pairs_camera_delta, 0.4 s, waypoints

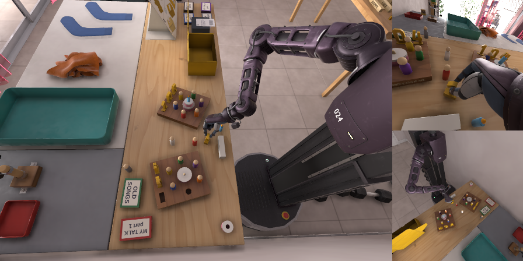R 53 17 804, -22 77 60, -91 -38 16, 3, tips 13 27 104, 13 49 106, 5 36 62, -8 34 55, -18 32 50. Camera 775, 4 -47 -88

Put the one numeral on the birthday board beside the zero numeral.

position x=+0 y=-5 z=-11 grip=-3 thumb thumb_x=+2 thumb_y=+13 thumb_z=-4 index index_x=+2 index_y=-12 index_z=-5 middle middle_x=+0 middle_y=+0 middle_z=-4 ring ring_x=+0 ring_y=+0 ring_z=-3 little little_x=+1 little_y=+0 little_z=-2
